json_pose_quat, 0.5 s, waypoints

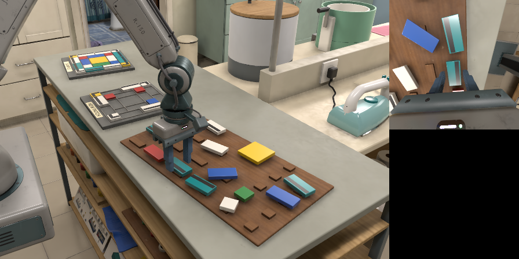R 477 -59 34, 0 0 -100, -98 -22 0, 43. Base. Camera 158 -732 561, 41 76 -51, 88 -48 0
{"arm": {"position": [0.477, -0.059, 0.034], "rotation": [0.001, 0.781, -0.624, -0.002], "gripper": 0.043}, "base": [0.000, 0.000, 0.000]}

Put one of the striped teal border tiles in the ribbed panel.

{"arm": {"position": [0.477, -0.059, 0.032], "gripper": 0.000}}
